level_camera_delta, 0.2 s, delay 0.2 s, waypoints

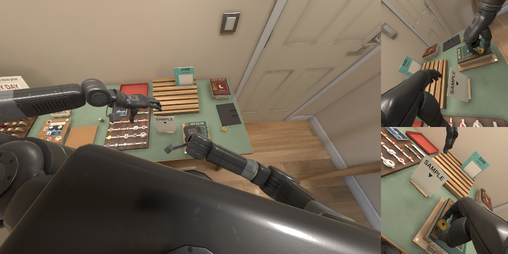R -6 591 240, 0 100 0, -20 0 98, 9, tips 15 30 124, 15 65 125, 7 43 74, -10 40 66, -21 39 59. L -206 506 330, 0 100 0, -87 0 -50, 96, tips 15 23 117, 21 -117 118, 4 -118 119, -13 -118 115, -28 -115 94. Base. Head 17 62. Camera 668, 0 88 47, 100 0 0

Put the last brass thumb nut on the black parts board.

R500500500500406500491t501510497i502489497m500500495r500500495l501500496 L499500500t500500500i500500499m500500499r500500500l500500500 B500500500
